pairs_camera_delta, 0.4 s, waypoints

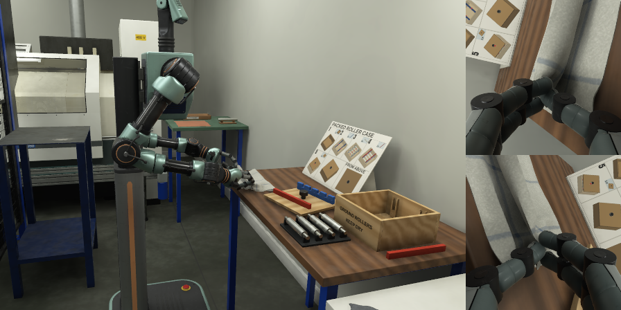R 70 116 1528, 67 21 71, 61 -71 -36, 0, tips 0 -7 146, 12 4 148, -12 4 148. L 8 53 1770, 91 40 -8, -41 91 -9, 0, tips 0 6 145, 12 0 145, -12 -6 147. Base. Camera 525, 3 -97 -24

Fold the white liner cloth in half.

R: position x=+0 y=+1 z=+0 rotation rx=+0.0 ry=-0.1 rz=+0.0 thumb thumb_x=+0 thumb_y=+16 thumb_z=-8 index index_x=+0 index_y=-12 index_z=-6 middle middle_x=+0 middle_y=-13 middle_z=-6 | L: position x=+0 y=+2 z=+0 rotation rx=+0.2 ry=-0.2 rz=+0.1 thumb thumb_x=+0 thumb_y=-13 thumb_z=-6 index index_x=+0 index_y=+5 index_z=-2 middle middle_x=+0 middle_y=+12 middle_z=-5 | base forward=+0 left=+0 turn_left=+0.0
